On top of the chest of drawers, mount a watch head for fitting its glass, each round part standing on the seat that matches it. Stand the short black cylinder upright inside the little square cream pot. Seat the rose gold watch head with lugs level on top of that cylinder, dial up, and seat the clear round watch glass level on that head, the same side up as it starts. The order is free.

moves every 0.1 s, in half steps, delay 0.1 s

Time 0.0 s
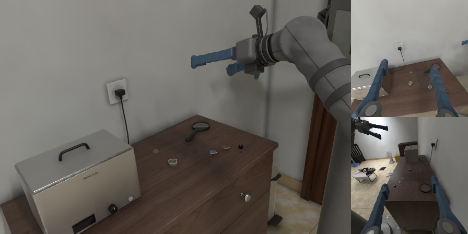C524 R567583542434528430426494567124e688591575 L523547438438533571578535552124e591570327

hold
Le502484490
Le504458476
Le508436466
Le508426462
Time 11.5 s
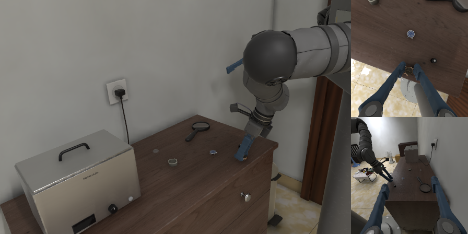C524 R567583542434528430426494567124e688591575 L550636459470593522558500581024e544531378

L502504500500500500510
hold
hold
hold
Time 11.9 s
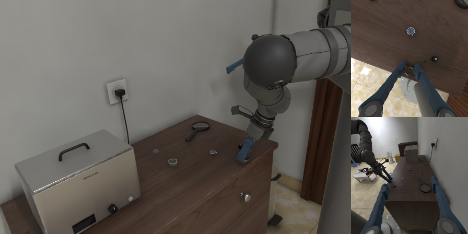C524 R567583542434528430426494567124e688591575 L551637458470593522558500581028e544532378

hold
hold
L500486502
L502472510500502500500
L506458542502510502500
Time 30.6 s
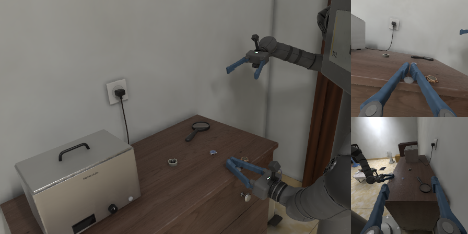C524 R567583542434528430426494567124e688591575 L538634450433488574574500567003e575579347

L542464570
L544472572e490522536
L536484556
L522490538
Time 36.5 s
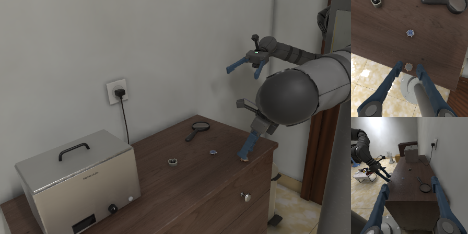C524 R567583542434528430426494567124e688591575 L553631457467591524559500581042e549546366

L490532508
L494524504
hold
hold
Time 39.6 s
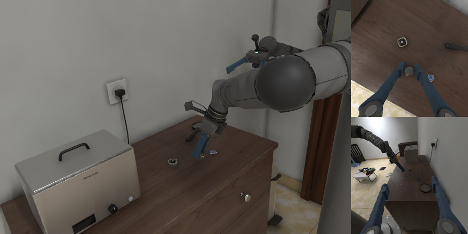C524 R567583542434528430426494567124e688591575 L508629456464591518544500590024e547539368

L426498496500490500500
L450502498500492500500
L470502498
hold
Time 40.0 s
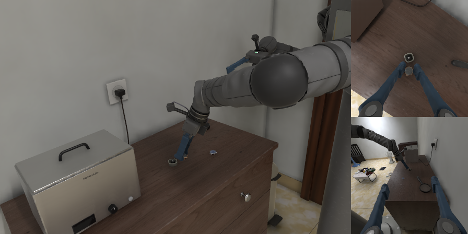C524 R567583542434528430426494567124e688591575 L495629455463591516539500592024e546539372

hold
hold
hold
L496500502
L490500506
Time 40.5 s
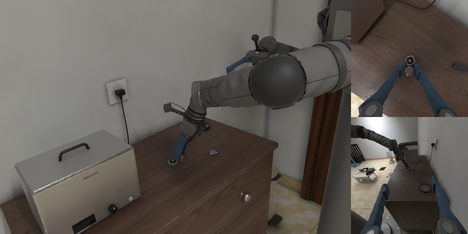C524 R567583542434528430426494567124e688591575 L493629455462591515538500593024e546540372

L478502510
L470506512
L466512512e494504526
L468514512
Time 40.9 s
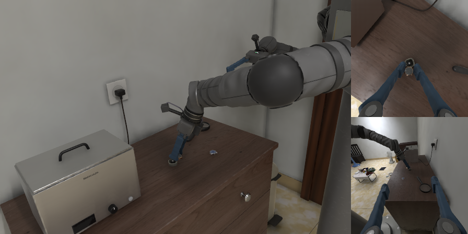C524 R567583542434528430426494567124e688591575 L491629456462591515538500593024e546540374

L476514508
L484510506
L492510504
L496508502
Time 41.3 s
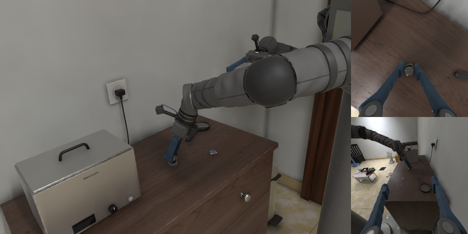C524 R567583542434528430426494567124e688591575 L486631458463591515538500593024e545541378

L500508500
L500506500
hold
hold
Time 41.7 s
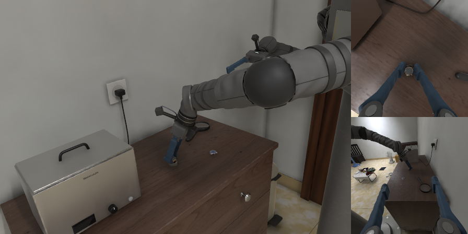C524 R567583542434528430426494567124e688591575 L486633458462591515538500593024e545542378

hold
L500500500500500500510
hold
hold
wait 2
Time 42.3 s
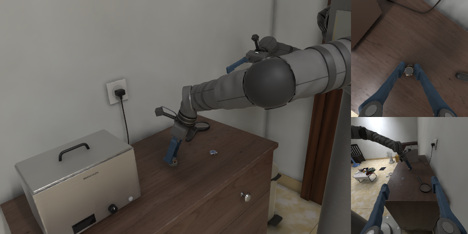C524 R567583542434528430426494567124e688591575 L486633458462591515538500593033e545542378

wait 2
L502494500
L504484498500500500522
L512464494
L522444490
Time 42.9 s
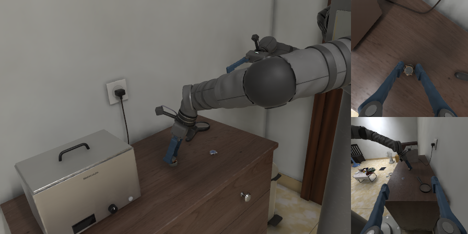C524 R567583542434528430426494567124e688591575 L486632458462591515538500593034e545542378

L536426484
L548420482
L552422478
L550432480
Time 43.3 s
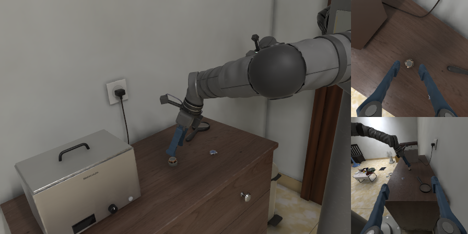C524 R567583542434528430426494567124e688591575 L492620456462591516538500593056e546535373

L540450484
L526468488
L514484494
hold
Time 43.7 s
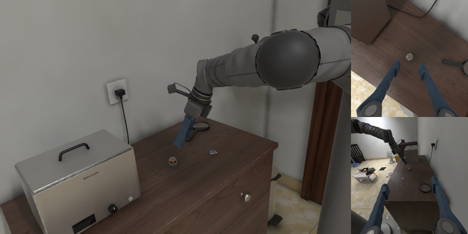C524 R567583542434528430426494567124e688591575 L498612453462591515538500593056e547529367

hold
hold
hold
hold
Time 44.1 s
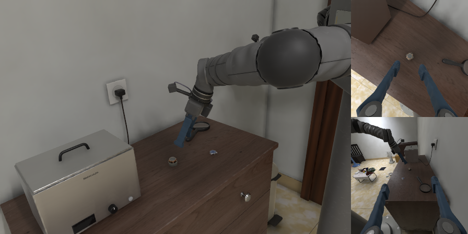C524 R567583542434528430426494567124e688591575 L499612453462591515538500593056e548528366

hold
hold
hold
hold
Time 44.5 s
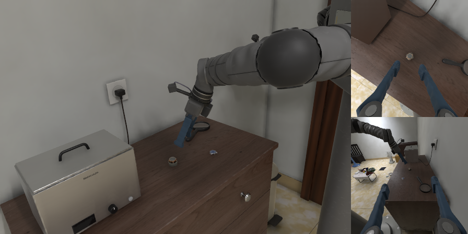C524 R567583542434528430426494567124e688591575 L499612453462591515538500593056e547528367

done
